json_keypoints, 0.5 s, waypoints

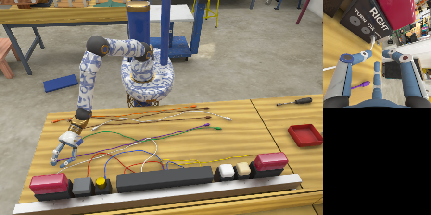R 623 -416 87, 82 -44 -37, -25 -85 47, 29, tips 0 -22 147, 19 12 147, -19 11 146. Base. Camera 1170 -39 962, -69 10 -72, 12 99 2
{"arm": {"points": [524.3, -363.1, 130.8, 628.5, -395.5, 75.3, 616.5, -436.6, 98.1], "thumb": [0.0, -22.3, 146.7], "index": [19.0, 11.6, 146.7], "middle": [-19.3, 11.1, 146.4]}, "base": [0.0, 0.0, 0.000]}

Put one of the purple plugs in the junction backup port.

{"arm": {"points": [523.5, -303.6, 132.9, 592.1, -383.8, 70.8, 559.6, -413.5, 92.8], "thumb": [0.0, -22.8, 146.5], "index": [18.8, 11.6, 146.7], "middle": [-19.2, 11.1, 146.4]}, "base": [0.1, 0.0, 0.000]}
